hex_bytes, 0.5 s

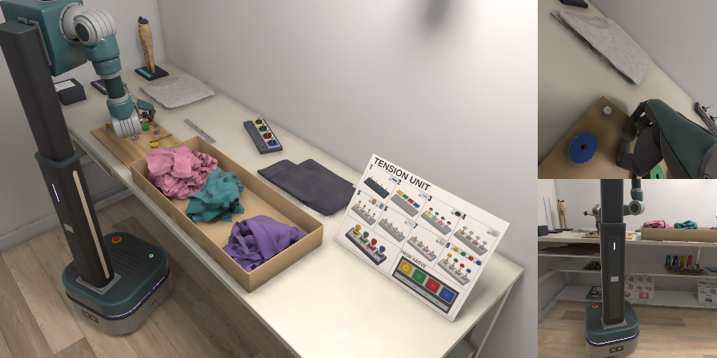R -555 1024 1781, 0 100 -1, 72 1 69, 14, tips 17 27 106, 18 68 107, 6 44 66, -10 40 59, -21 39 53. Base. Camera 1827, 0 60 80, 100 0 0

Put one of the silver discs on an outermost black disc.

678958562800800800FF880080C7F680080080080080D7DE7F48087EF7F581C7E7800800800
